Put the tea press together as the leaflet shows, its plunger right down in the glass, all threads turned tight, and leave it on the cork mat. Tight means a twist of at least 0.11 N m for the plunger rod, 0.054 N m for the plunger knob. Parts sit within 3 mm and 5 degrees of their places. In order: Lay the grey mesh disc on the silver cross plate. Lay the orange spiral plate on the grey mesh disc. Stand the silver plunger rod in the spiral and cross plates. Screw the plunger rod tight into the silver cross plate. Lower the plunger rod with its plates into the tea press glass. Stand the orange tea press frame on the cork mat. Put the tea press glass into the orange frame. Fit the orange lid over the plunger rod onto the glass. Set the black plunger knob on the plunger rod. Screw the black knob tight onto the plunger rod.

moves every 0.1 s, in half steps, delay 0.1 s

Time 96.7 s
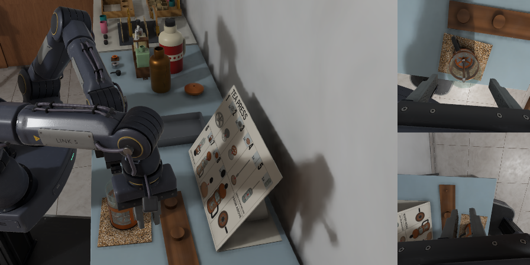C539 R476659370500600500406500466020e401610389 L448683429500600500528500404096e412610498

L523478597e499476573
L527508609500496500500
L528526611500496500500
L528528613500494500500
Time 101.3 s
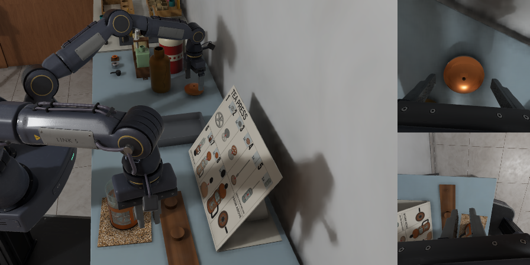C539 R477659370500600500406500466020e401610389 L496723604500600500550500414103e428640573

L498532501
L498516501
L498506499
hold
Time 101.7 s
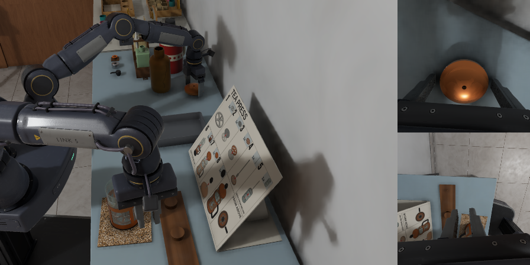C539 R477659370500600500406500466020e401610389 L496730604500600500550500414103e429644574

L499498498500500500495
hold
hold
L498498501502500499495
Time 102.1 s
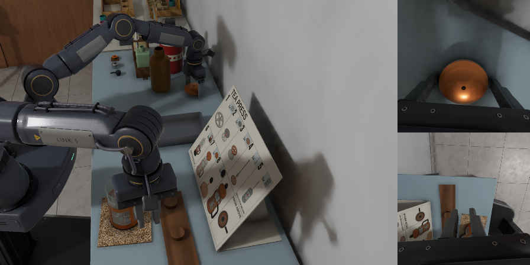C539 R476659370500600500406500466020e401610389 L497730603500600500550500414098e429644574

L498498501502500499495
L498496499500500500495
L498498499500500500495
L498498501500500500495
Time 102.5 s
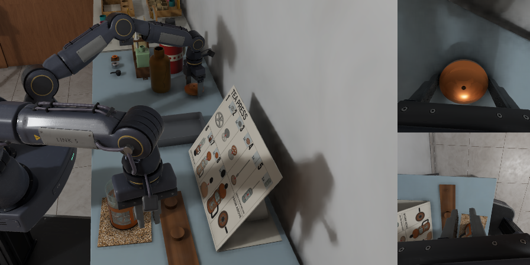C539 R476659370500600500406500466020e401610389 L497730603500600500550500414088e429643574

L498498501500500500495
L498498499500500500495
hold
L498498499500500500495
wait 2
L498472499
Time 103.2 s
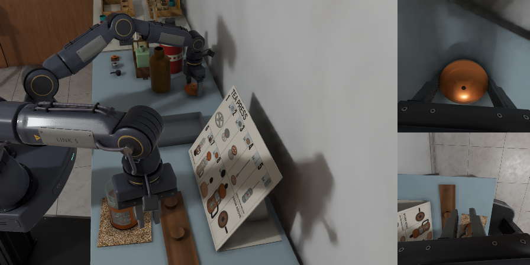C539 R476659370500600500406500466020e401610389 L496730604500600500550500414084e429643574

L498444492
L492420475499502498500
L487418456500504500500
L481428431500504500500
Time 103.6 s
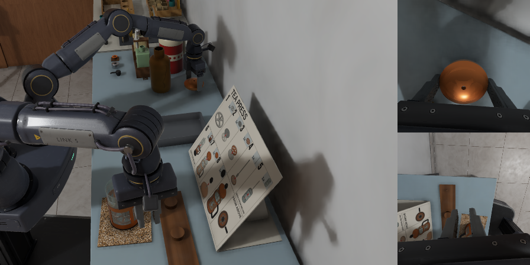C539 R477659370500600500406499466020e401610389 L496720602500600500550500413084e427637572

L474444410500504500500
L471456398500504500500e464434471
L470460396498504501500
L470462396498504501500
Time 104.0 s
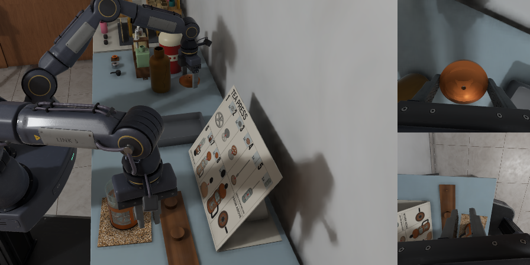C539 R476659370499600500406499466020e401610389 L491708585501600501547500412084e419622566

L472462396500504500500
L473462397500506500500
L472460396
L470460396498504501500
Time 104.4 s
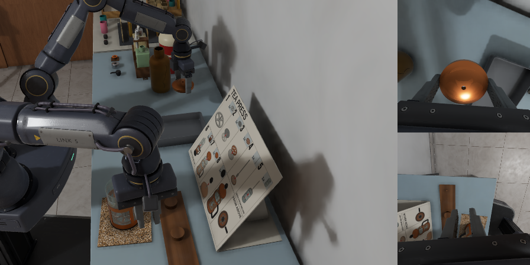C539 R476659370499600500406499466020e401610389 L486701563501600501544500410084e413612559

L470460396498504501500
L471462398501504502500
L470462396501504502500
L471462398500504500500
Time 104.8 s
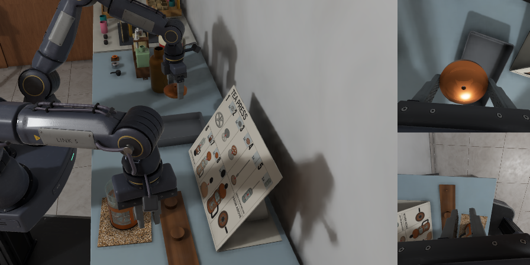C539 R476659370500600500406500466020e401610389 L480693541500600500542500409084e407605553

L472462396498504501500
L473464397498504501500
L470466396500506500500
L470470396
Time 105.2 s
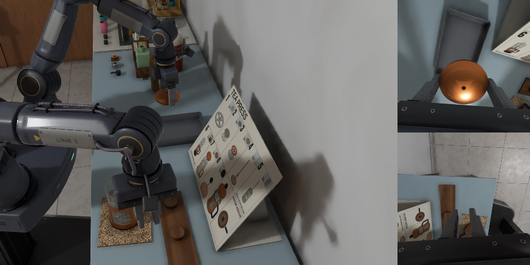C539 R476659370500600500406500466020e401610389 L474685520500600500539500408084e404601547

L470472394500504500500
L472476396498504501500
L471478392498506501500
L469484392
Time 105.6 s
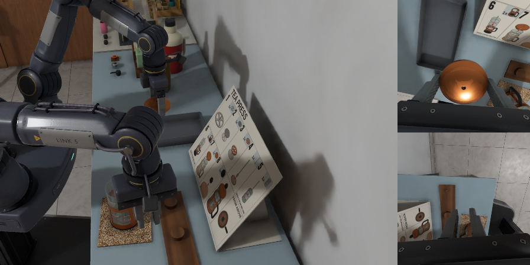C539 R476659370500600500406500466020e401610389 L468679498500600500536500407084e404600540

L470488394500504500500
L469492392e523508451
L471494392499504498500
L470498394498504499500
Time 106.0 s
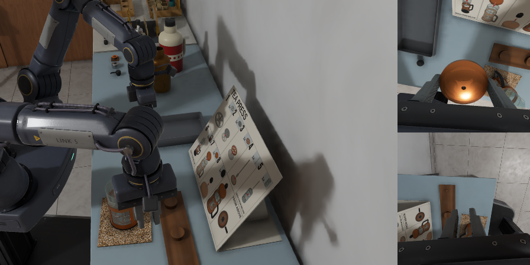C539 R476659370500600500406500466020e401610389 L461677475500600501533501406084e408601529

L469500392498506501500
L469504392
L471508392500504500500
L470512396499504498500
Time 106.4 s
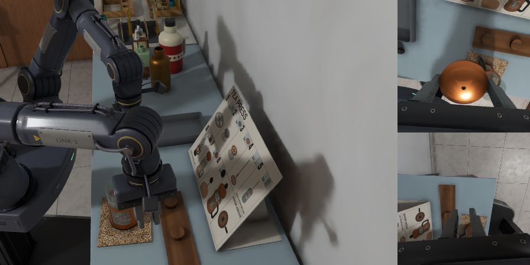C539 R476659370500600500406500466020e401610389 L455677452500600500530500405084e411604516

L472514402498504499500
L477512425498504501500
L484508448
L492502473
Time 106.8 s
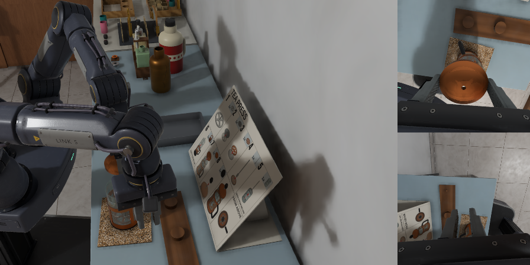C539 R476659370500600500406500466020e401610389 L449680432500600500528500404084e413609500

L496500493499500498500
hold
hold
L499498502
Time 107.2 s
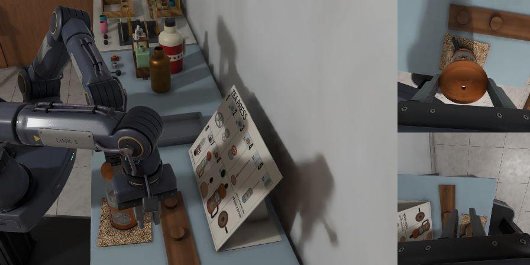C539 R476659370500600500406500466020e401610389 L448681428500600500527500404084e413610497

hold
L499498504
hold
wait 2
L495518504
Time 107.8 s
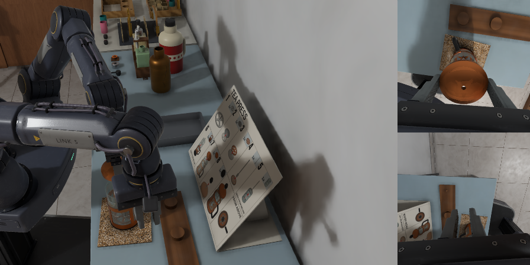C539 R476659370500600500406500466020e401610389 L449681429500600500527500404084e413610498

L495534504
L497536503
L497530503
L496526501
